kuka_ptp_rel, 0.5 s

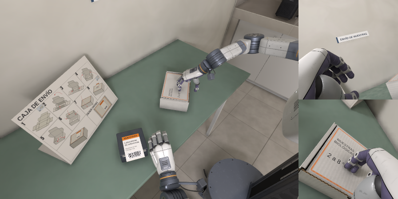R joints 67 31 -76 107 44 -76 54, 547 -35 93, -4 -1 -100, 94 35 -4, 68, tips 16 5 124, 23 88 126, 6 88 125, -9 40 66, -22 39 59. L joints 80 82 -123 98 50 58 36, 495 325 144, 53 -74 -43, -44 19 -88, 24, tips 15 -27 124, 21 -66 126, 4 -67 125, -13 -67 121, -28 -69 109. Torso joints 719. Base. Camera 353 644 764, 36 -56 -75, -84 -54 0

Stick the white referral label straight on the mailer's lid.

R: PTP_REL {A1 6.02, A2 3.57, A3 3.50, A4 -4.61, A5 14.99, A6 3.57, A7 -20.37}
L: PTP_REL {A1 -4.15, A2 1.73, A3 0.97, A4 -16.31, A5 -3.01, A6 13.04, A7 1.34}
L: GRIP(24.0)
SET_torso({t1 1.1})
